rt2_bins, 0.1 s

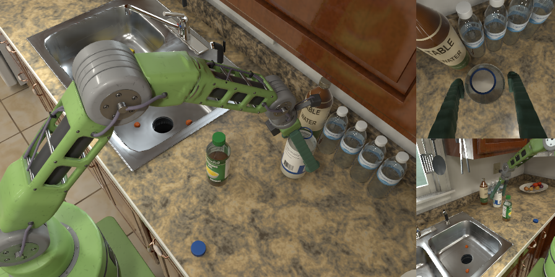R 797 -180 114, 41 -10 -91, -24 -97 0, 110. Camera 196 -503 1050, 36 45 -82, 78 -63 0

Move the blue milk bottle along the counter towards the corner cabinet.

0 128 128 128 128 128 128 127
